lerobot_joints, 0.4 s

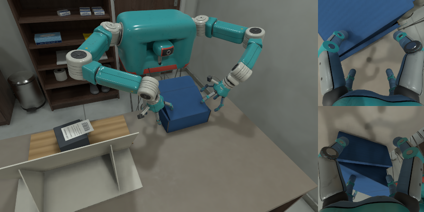R joints 78 52 -74 92 116 -77 -111, 443 -147 915, -29 37 -88, -89 24 39, 109, tips 0 -62 123, 61 0 123, 0 61 123, -61 0 123. L joints 86 51 -84 89 -57 73 -116, 447 134 913, -31 -35 -88, -90 -21 39, 110, tips 0 62 123, 62 0 123, 0 -62 123, -61 0 123. Torso joints 410. Base. Camera 1061 -435 1531, -69 32 -65, 38 92 6
{"right_j1.pos": 78.4, "right_j2.pos": 52.4, "right_j3.pos": -74.1, "right_j4.pos": 91.5, "right_j5.pos": 116.3, "right_j6.pos": -77.1, "right_j7.pos": -111.4, "right_grip.pos": 87, "right_thumb_x.pos": 0.0, "right_thumb_y.pos": -61.6, "right_thumb_z.pos": 123.4, "right_index_x.pos": 61.2, "right_index_y.pos": 0.0, "right_index_z.pos": 123.5, "right_middle_x.pos": 0.0, "right_middle_y.pos": 61.1, "right_middle_z.pos": 123.2, "right_ring_x.pos": -61.0, "right_ring_y.pos": 0.0, "right_ring_z.pos": 123.3, "left_j1.pos": 85.5, "left_j2.pos": 50.6, "left_j3.pos": -84.2, "left_j4.pos": 88.9, "left_j5.pos": -57.4, "left_j6.pos": 72.9, "left_j7.pos": -116.2, "left_grip.pos": 87, "left_thumb_x.pos": 0.0, "left_thumb_y.pos": 61.6, "left_thumb_z.pos": 123.1, "left_index_x.pos": 62.3, "left_index_y.pos": 0.0, "left_index_z.pos": 123.1, "left_middle_x.pos": 0.0, "left_middle_y.pos": -61.7, "left_middle_z.pos": 123.0, "left_ring_x.pos": -61.2, "left_ring_y.pos": 0.0, "left_ring_z.pos": 123.4, "t1.pos": 410.4, "forward.pos": 0.0, "left.pos": 0.0, "turn_left.pos": 0.0}

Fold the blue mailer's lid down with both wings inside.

{"right_j1.pos": 78.4, "right_j2.pos": 52.2, "right_j3.pos": -74.3, "right_j4.pos": 91.0, "right_j5.pos": 116.3, "right_j6.pos": -77.6, "right_j7.pos": -111.4, "right_grip.pos": 87, "right_thumb_x.pos": 0.0, "right_thumb_y.pos": -61.6, "right_thumb_z.pos": 123.4, "right_index_x.pos": 61.5, "right_index_y.pos": 0.0, "right_index_z.pos": 123.4, "right_middle_x.pos": 0.0, "right_middle_y.pos": 61.3, "right_middle_z.pos": 123.1, "right_ring_x.pos": -53.0, "right_ring_y.pos": 0.0, "right_ring_z.pos": 124.5, "left_j1.pos": 85.5, "left_j2.pos": 50.2, "left_j3.pos": -84.3, "left_j4.pos": 88.3, "left_j5.pos": -57.2, "left_j6.pos": 73.7, "left_j7.pos": -116.4, "left_grip.pos": 88, "left_thumb_x.pos": 0.0, "left_thumb_y.pos": 61.9, "left_thumb_z.pos": 123.2, "left_index_x.pos": 54.2, "left_index_y.pos": 0.0, "left_index_z.pos": 124.6, "left_middle_x.pos": 0.0, "left_middle_y.pos": -61.1, "left_middle_z.pos": 123.3, "left_ring_x.pos": -61.5, "left_ring_y.pos": 0.0, "left_ring_z.pos": 123.4, "t1.pos": 410.3, "forward.pos": 0.2, "left.pos": 0.0, "turn_left.pos": 0.0}
